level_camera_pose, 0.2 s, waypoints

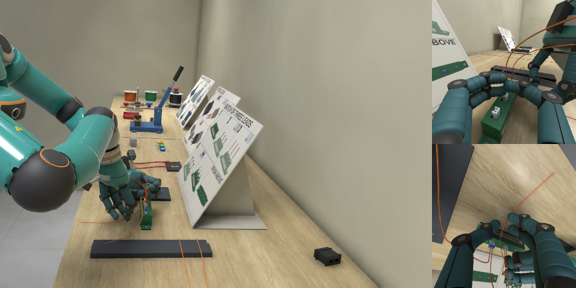R -187 404 956, 20 95 22, -76 1 65, 11, tips 0 -15 145, 12 14 147, -12 14 147. L -138 372 1011, 55 1 -83, -83 3 -55, 0, tips 0 8 129, 12 -5 130, -12 -4 131. Base. Camera 435, 2 22 98, 100 -9 0
R453601489520595522424501565011t500500500i500500500m500500500 L466593503555501417417503445000t500500500i500500500m500500500 B500500500

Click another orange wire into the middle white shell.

Rm500499500 L466594503555501417417503445000t500498499i500502499m500502499
